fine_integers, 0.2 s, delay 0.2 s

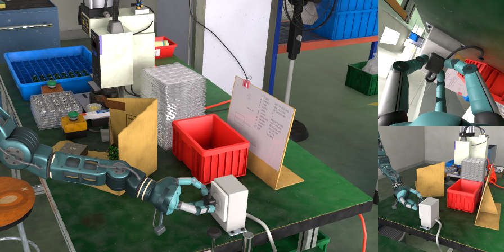R 714 -304 82, 94 -7 -35, 8 100 0, 32, tips 0 -38 156, 14 8 153, -16 9 154. Camera 142 -1334 885, 40 80 -44, 90 -44 3
71410,-30444,8166,754,19226,-509,3218,0,-3788,15608,1442,832,15338,-1615,933,15361

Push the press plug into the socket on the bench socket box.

71568,-30409,8066,728,19224,-475,1728,0,-1340,14938,-334,-196,14323,-601,340,14894
